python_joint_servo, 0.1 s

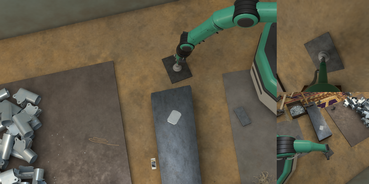R joints 20 68 15 61 -1 23 -97, 607 -196 -1, 20 -7 -98, -96 20 -21, 0. Torso joints 15. Camera 714 606 1598, 6 -41 -91, -98 16 -14
arm.servo_j([0.340, 1.190, 0.254, 1.068, -0.020, 0.407, -1.687])
arm.gripper.move(0.000)
torso.move(0.015)

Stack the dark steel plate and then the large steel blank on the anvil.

arm.servo_j([0.341, 1.192, 0.256, 1.068, -0.021, 0.402, -1.687])
